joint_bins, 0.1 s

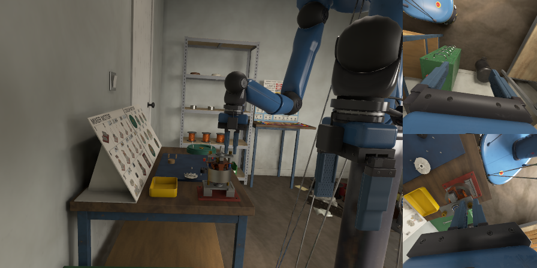R joints -34 9 98 0 -107 -43, 419 16 162, 0 0 -100, -98 22 0, 17. L joints 48 9 106 0 -115 -48, 346 510 201, 0 0 -100, 0 100 0, 94. Torso joints 833. Base. Camera 589 849 350, -8 -98 -16, -100 7 6

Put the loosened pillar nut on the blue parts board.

128 128 128 128 128 173 46 128 128 128 128 128 128 255 128 128 128 128
